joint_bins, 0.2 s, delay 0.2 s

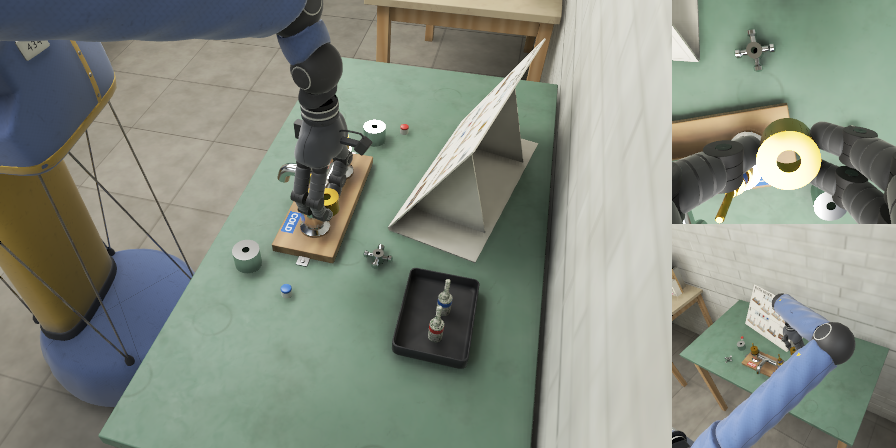R joints 126 34 -130 102 -66 24 -98, 788 -243 174, 1 0 -100, -32 -95 0, 32, tips 0 -27 175, 15 28 178, -15 27 177. Torso joints 649. Base. Camera 977 -978 894, -16 68 -72, 98 20 -3

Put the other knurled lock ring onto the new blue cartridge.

136 123 126 136 134 132 67 29 128 128 128 128 128 128 128 128 128 129 128 128 128
